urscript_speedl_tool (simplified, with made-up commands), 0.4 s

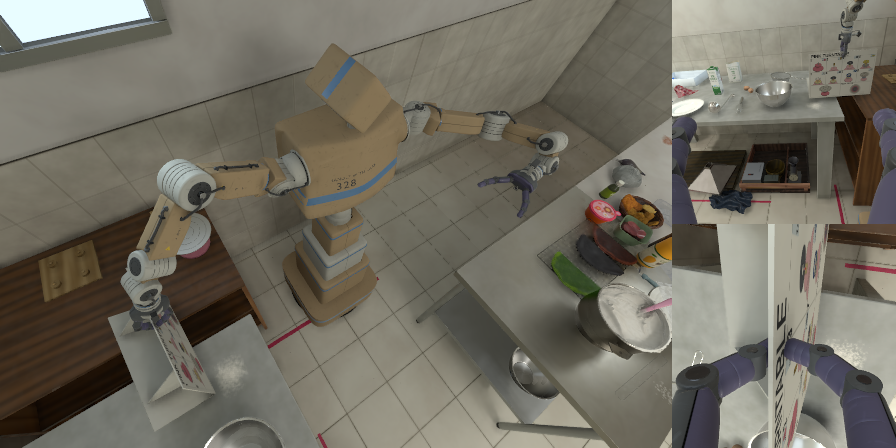R -456 941 210, -21 96 -17, 76 27 59, 0, tips 0 -8 144, 0 6 144. L 578 736 568, -79 7 -61, -61 5 79, 126, tips 0 75 146, 0 -74 147. Base. Camera 1235, 6 85 52, 100 -7 0

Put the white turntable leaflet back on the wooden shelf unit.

right: speedl(in_tool([0.172, -0.006, -0.025, -0.01, 0.03, 0.03]), a=5)
right: rq_move(255)
right: set_thumb([0.000, 0.000, 0.000])
right: set_index([0.000, 0.000, 0.000])
left: speedl(in_tool([0.000, 0.001, -0.002, 0.00, 0.00, 0.00]), a=5)
left: rq_move(0)
left: set_thumb([0.000, 0.000, 0.000])
left: set_index([0.000, 0.000, 0.000])
set_base([0.000, 0.000, 0.000])
